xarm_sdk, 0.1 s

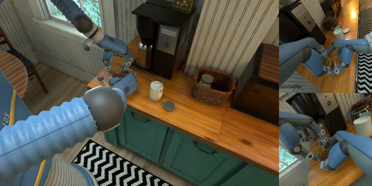R 590 376 967, -13 88 -45, 99 15 0, 61, tips 28 28 198, 41 115 199, 11 116 199, -19 69 90. L 586 383 1026, -1 0 -100, -100 7 1, 50, tips 31 -35 198, 41 -112 200, 10 -110 199, -19 -69 90. Camera 449 -438 1768, 21 62 -76, 96 -29 3
right.set_servo_cartesian([589.5, 375.9, 966.8, 179.8, -63.1, 98.9])
right.set_gripper_position(340)
right.move_thumb(27.7, 28.0, 198.2)
right.move_index(41.4, 114.7, 199.3)
right.move_middle(10.8, 115.9, 198.7)
right.move_ring(-18.6, 68.6, 89.7)
left.set_servo_cartesian([586.3, 382.8, 1026.4, 179.6, 0.3, -93.8])
left.set_gripper_position(277)
left.move_thumb(30.9, -35.2, 198.1)
left.move_index(41.4, -112.0, 199.7)
left.move_middle(10.5, -110.2, 199.0)
left.move_ring(-19.3, -69.1, 90.1)

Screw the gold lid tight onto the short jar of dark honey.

right.set_servo_cartesian([587.6, 376.4, 966.7, 180.1, -63.0, 99.8])
right.set_gripper_position(264)
right.move_thumb(27.7, 31.0, 198.2)
right.move_index(41.5, 112.7, 199.3)
right.move_middle(10.8, 113.9, 198.7)
right.move_ring(-18.6, 68.7, 89.6)
left.set_servo_cartesian([587.3, 382.3, 1026.6, 179.7, 0.1, -94.6])
left.set_gripper_position(200)
left.move_thumb(31.0, -37.2, 198.1)
left.move_index(41.4, -111.0, 199.8)
left.move_middle(10.5, -109.2, 199.0)
left.move_ring(-19.4, -69.2, 90.1)
